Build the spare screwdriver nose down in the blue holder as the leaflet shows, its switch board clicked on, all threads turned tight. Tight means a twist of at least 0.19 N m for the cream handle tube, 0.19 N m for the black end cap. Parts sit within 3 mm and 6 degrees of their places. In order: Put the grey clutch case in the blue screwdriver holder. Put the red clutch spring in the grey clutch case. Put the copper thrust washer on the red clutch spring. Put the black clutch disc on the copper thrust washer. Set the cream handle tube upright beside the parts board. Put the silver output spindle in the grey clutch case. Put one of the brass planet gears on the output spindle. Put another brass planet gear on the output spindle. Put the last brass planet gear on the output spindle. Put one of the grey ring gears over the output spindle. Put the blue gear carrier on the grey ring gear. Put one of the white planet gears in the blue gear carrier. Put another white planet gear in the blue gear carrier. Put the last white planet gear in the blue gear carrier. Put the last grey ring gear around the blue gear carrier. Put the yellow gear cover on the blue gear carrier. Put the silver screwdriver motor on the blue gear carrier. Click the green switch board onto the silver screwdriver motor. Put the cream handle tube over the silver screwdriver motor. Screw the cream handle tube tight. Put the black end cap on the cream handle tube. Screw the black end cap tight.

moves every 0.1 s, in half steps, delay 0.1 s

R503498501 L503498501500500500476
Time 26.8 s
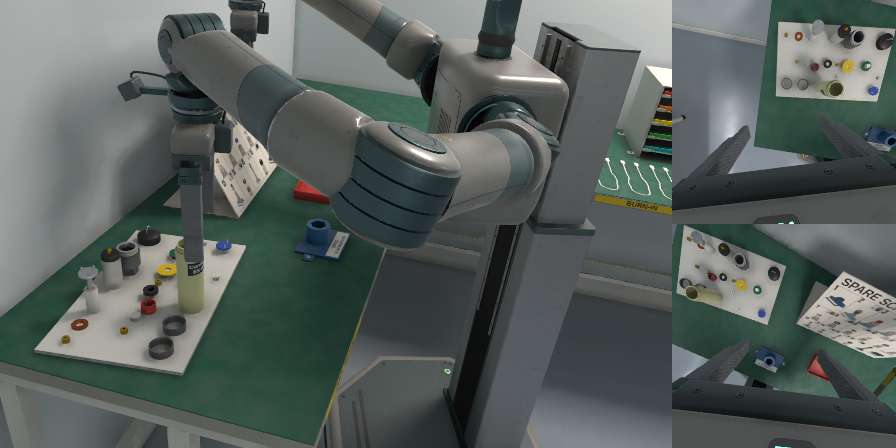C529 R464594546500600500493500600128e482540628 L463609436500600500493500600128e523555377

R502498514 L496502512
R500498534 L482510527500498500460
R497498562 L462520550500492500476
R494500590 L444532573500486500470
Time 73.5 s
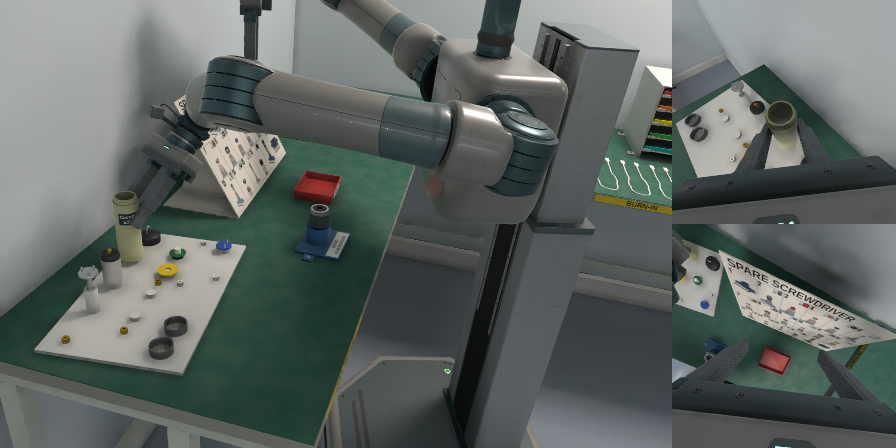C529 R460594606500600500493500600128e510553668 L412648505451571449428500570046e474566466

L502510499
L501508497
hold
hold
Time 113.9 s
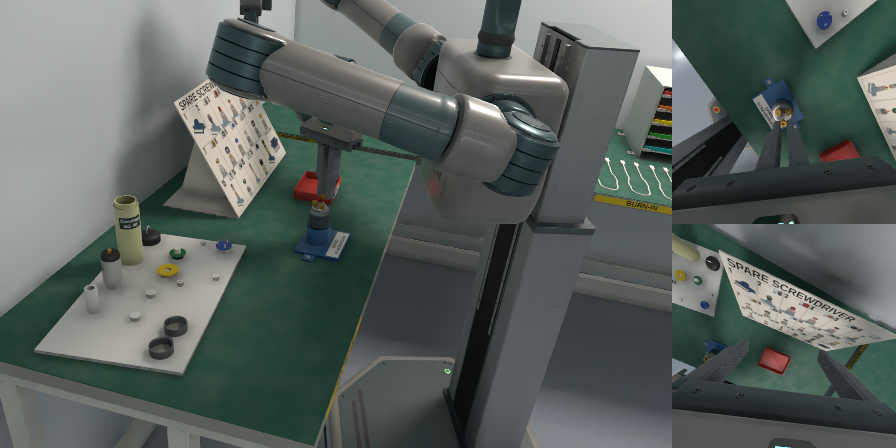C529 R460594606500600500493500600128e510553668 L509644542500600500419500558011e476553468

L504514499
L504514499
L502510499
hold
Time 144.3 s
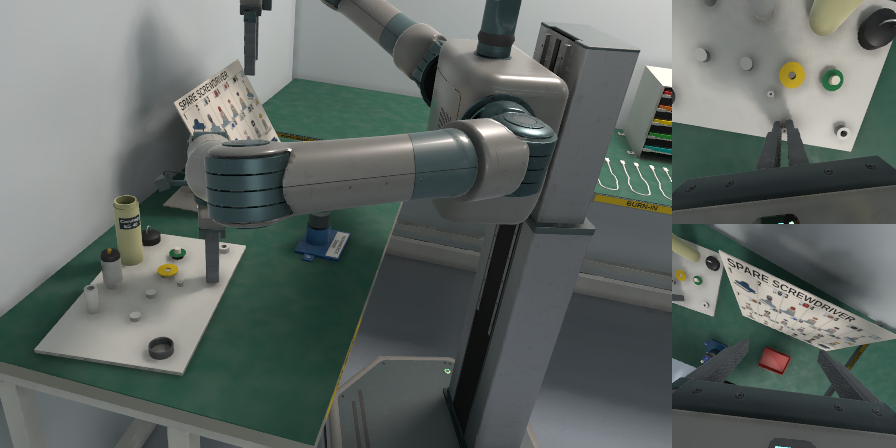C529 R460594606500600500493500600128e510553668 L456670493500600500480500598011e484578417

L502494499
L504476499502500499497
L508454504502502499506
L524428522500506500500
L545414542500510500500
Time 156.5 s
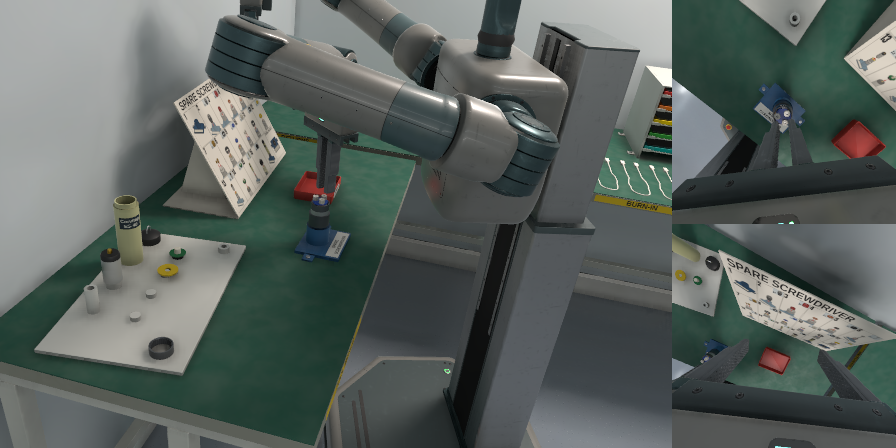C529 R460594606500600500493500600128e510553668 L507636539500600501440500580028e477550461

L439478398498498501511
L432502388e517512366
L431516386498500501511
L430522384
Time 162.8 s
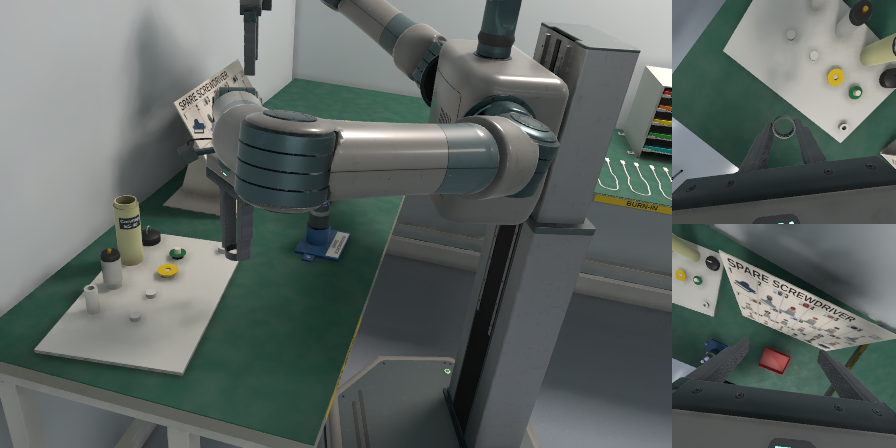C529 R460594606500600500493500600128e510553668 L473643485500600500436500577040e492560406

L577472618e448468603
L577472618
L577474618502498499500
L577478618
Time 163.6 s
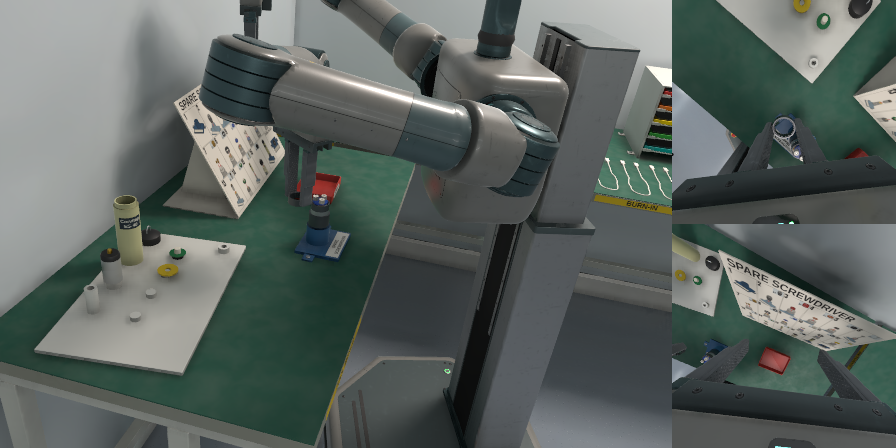C529 R460594606500600500493500600128e510553668 L498636526500600500436500577040e478550448

L553514577
L535524549
L518522522
hold
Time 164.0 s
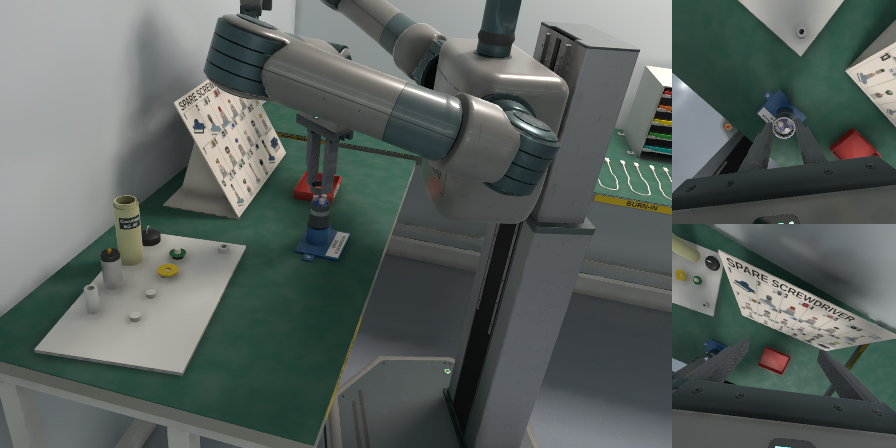C529 R460594606500600500493500600128e510553668 L506638539500600500436500577040e477552462

hold
hold
L502498499
hold
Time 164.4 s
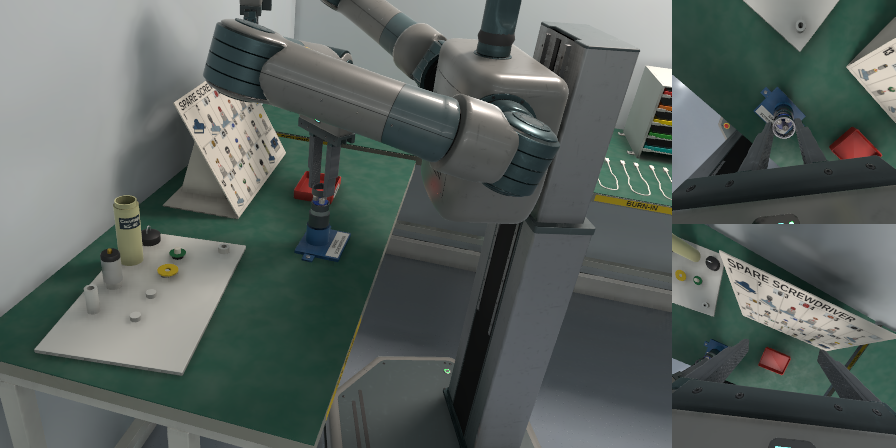C529 R460594606500600500493500600128e510553668 L507639539500600500436500577040e476552462

L502500499
L501506497
L501510497
L501512497
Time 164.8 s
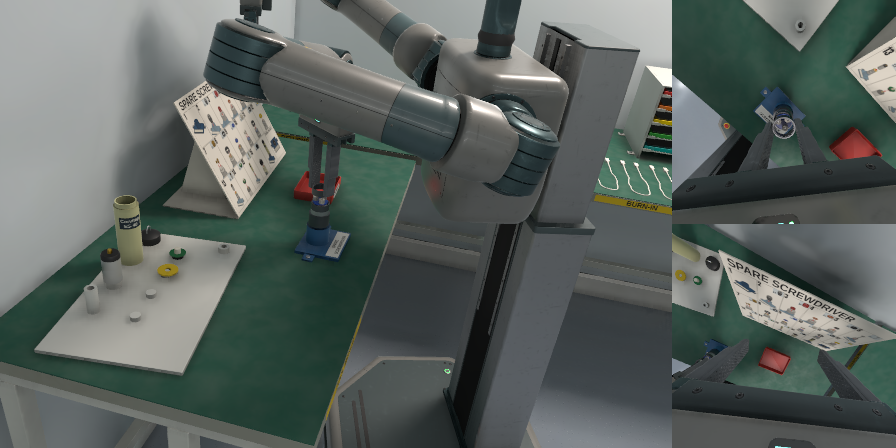C529 R460594606500600500493500600128e510553668 L507640539500600500436500577040e476553462

L501512497
L502512499
L504512499
L504512499
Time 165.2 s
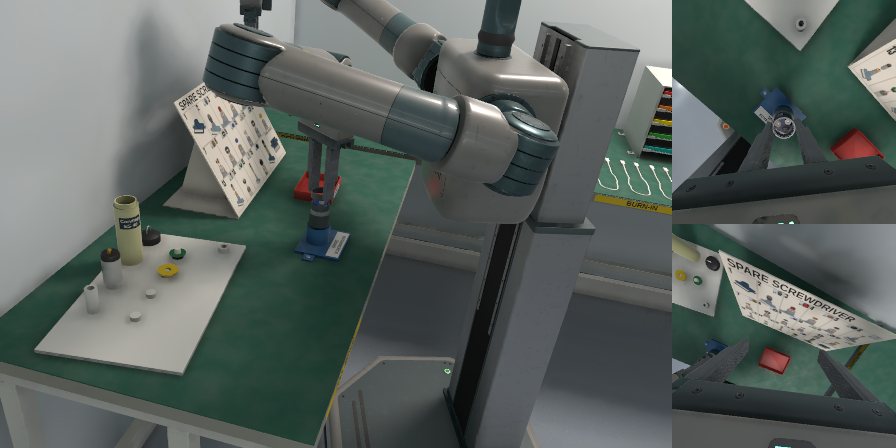C529 R460594606500600500493500600128e510553668 L506642539500600500436500577040e476554463

L503512497
L501512497
hold
L502504499
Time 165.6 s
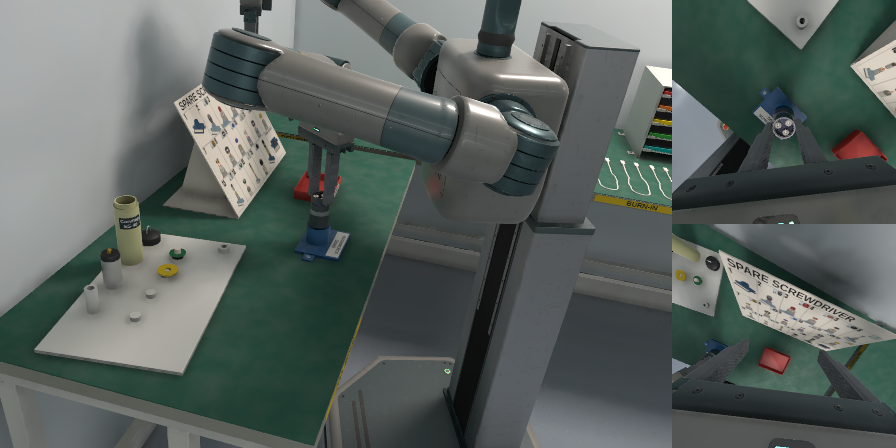C529 R460594606500600500493500600128e510553668 L507645539500600500436500577040e475556463

hold
hold
L502500499500500500510
L502500499500500500509
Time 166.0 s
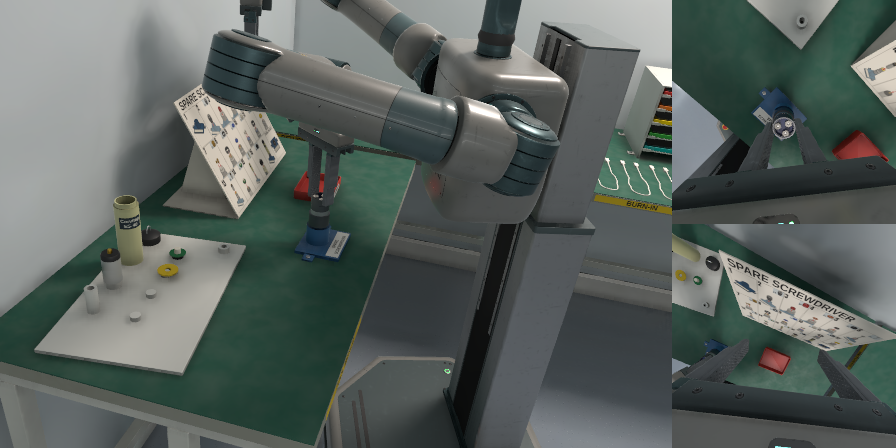C529 R460594606500600500493500600128e510553668 L507645539500600500436500577040e475556463

hold
hold
hold
hold
L501490497
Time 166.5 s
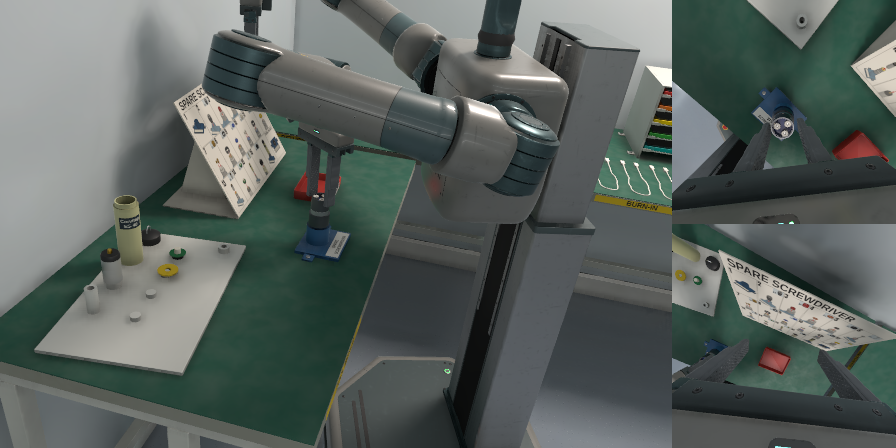C529 R460594606500600500493500600128e510553668 L507645539500600500436500577049e475556463

L501472496
L485460486
L460460473e508474449
L431472455500502500500e508490428
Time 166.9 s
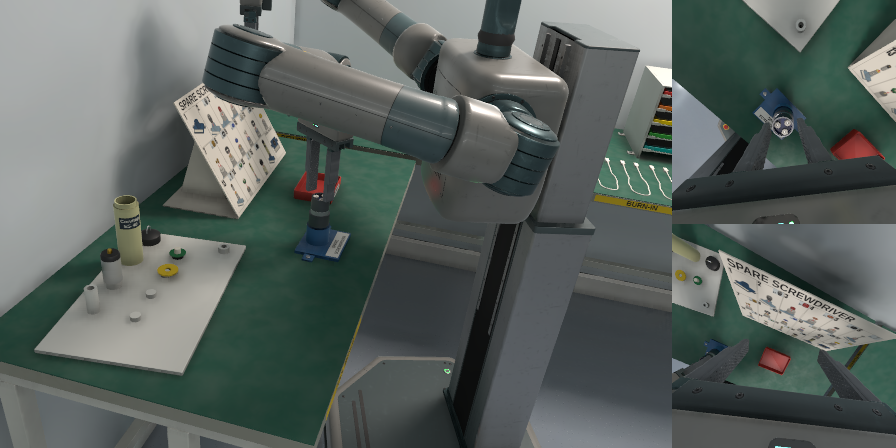C529 R460594606500600500493500600128e510553668 L504640538500600500436500577049e476553460

L407488440500506500500e507508413
L393500430500508500500e508520409
L388510427501508502500
L386514428501508502503
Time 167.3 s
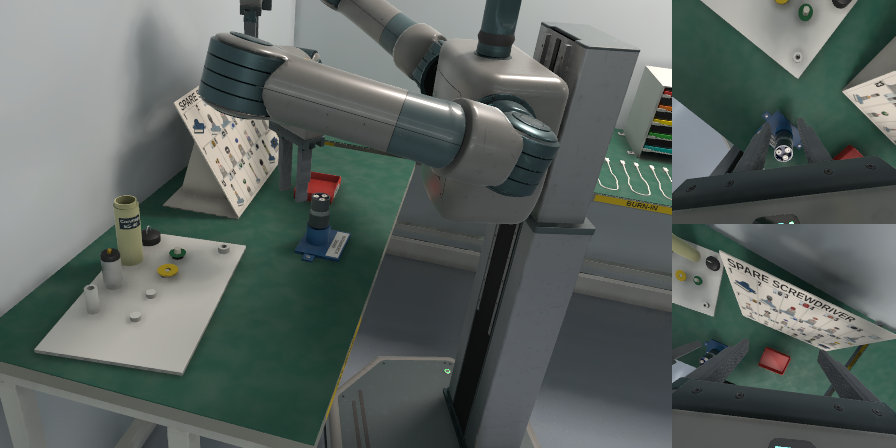C529 R460594606500600500493500600128e510553668 L487639527500600501439500579049e478555444

L388518427499508503500
L386520428498508501500
L386524428498508501500
L386526428501508502500
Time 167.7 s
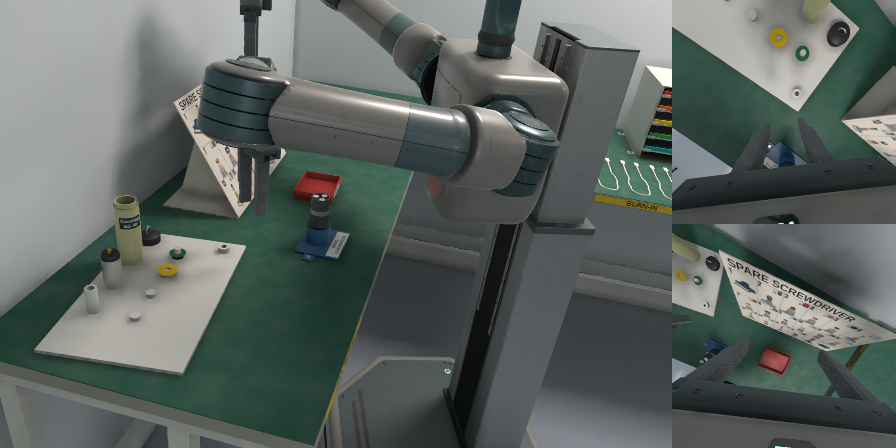C529 R460594606500600500493500600128e510553668 L467643516501600500443500582052e479560433

L388530427501508502500e507530464
L390536429501508502500
L391542431499508503500
L399552436499508503500
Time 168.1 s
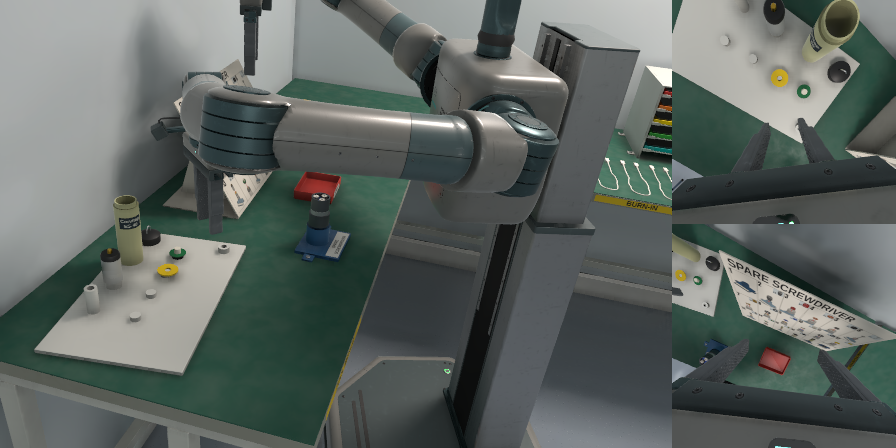C529 R460594606500600500493500600128e510553668 L448649504501600500447500585052e481566426

L409566441499506503500
L430570453
L457566470501502502500
L479548488
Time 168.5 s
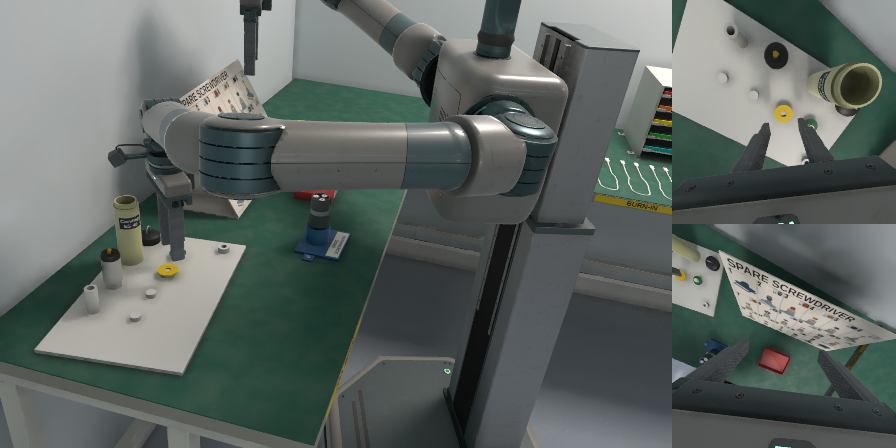C529 R460594606500600500493500600128e511553668 L435660495501600500449500586052e480574426

L494526496
hold
L502502499
hold
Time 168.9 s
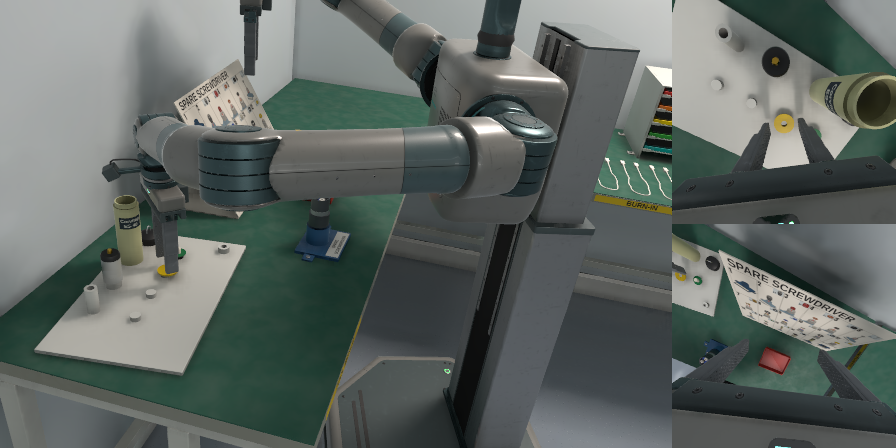C529 R460594606500600500493500600128e511553668 L434664495500600500449500586052e480577426

hold
L502506499
L502514499
L502520499
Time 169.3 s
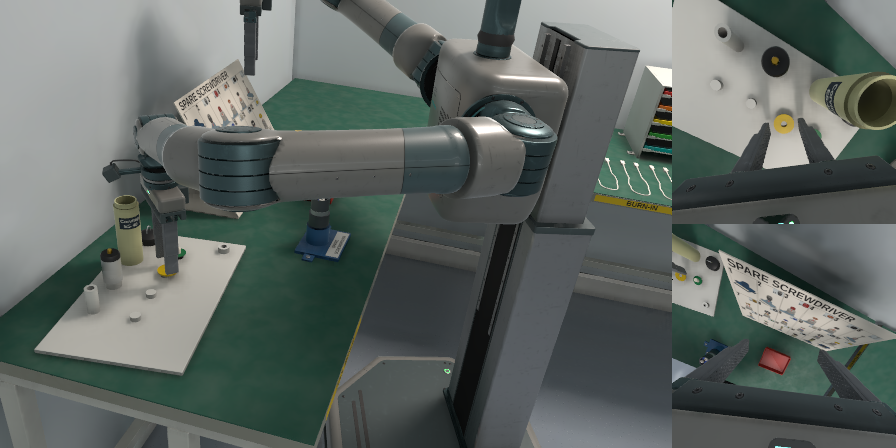C529 R460594606500600500493500600128e511553668 L434665495500600500449500586052e480577426

L502520499
hold
L504506499
hold
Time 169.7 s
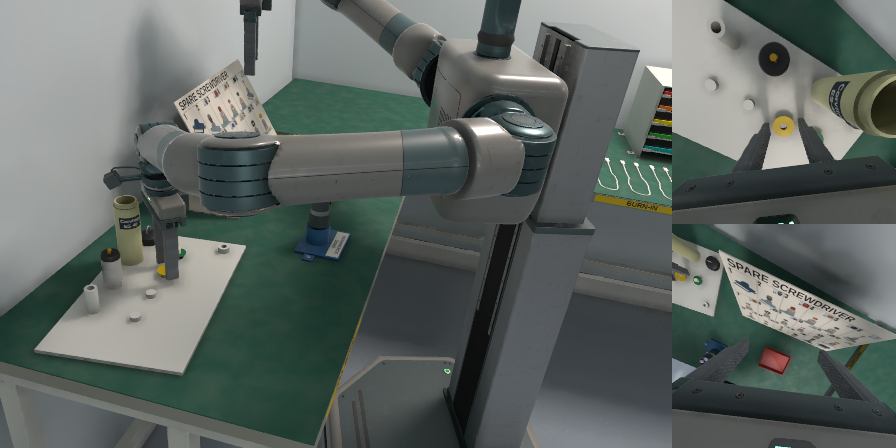C529 R460594606500600500493500600128e511553668 L434668495500600500449500586052e480579426

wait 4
L501498497
hold
hold
L503498497500500500485
hold
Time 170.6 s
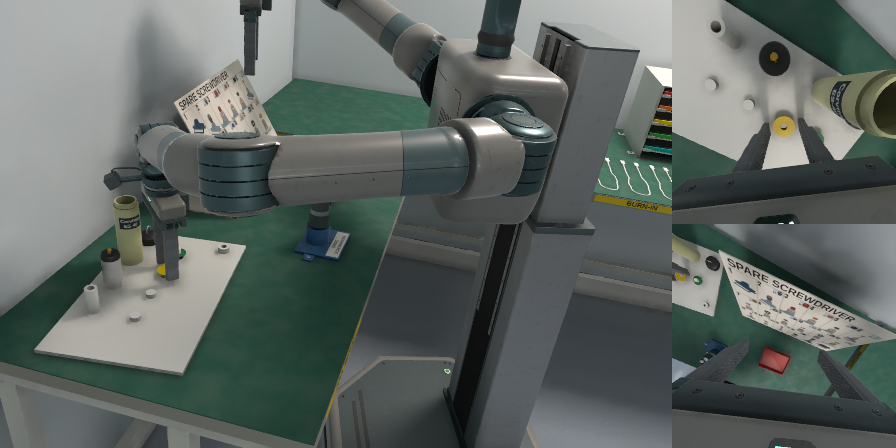C529 R460594606500600500493500600128e511553668 L434668495500600500449500586039e480579426

hold
hold
L502488499500500500496
L504468501
L518444509
